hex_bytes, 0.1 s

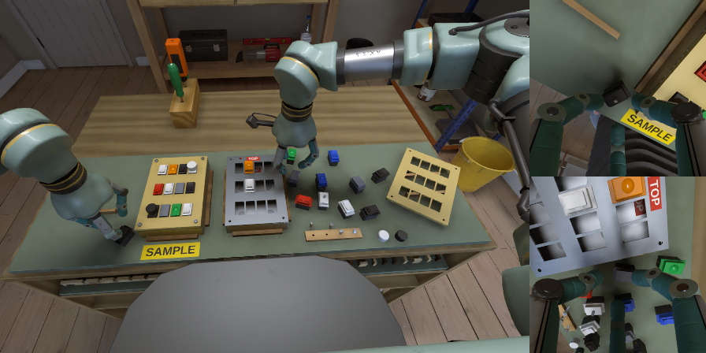R 63 469 406, 0 100 0, 63 0 77, 38, tips 0 -27 147, 24 13 146, -23 14 146. L -324 487 252, 0 100 0, 40 -1 92, 38, tips 0 27 147, 23 -13 146, -23 -14 147. Base. Head -4 52. Camera 581, 0 79 61, 100 0 0

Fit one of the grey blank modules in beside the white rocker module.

7F181780C7FF800717BAE800800800800800800800800800800800800800800800BAB800800800800800800800800800800800800800800
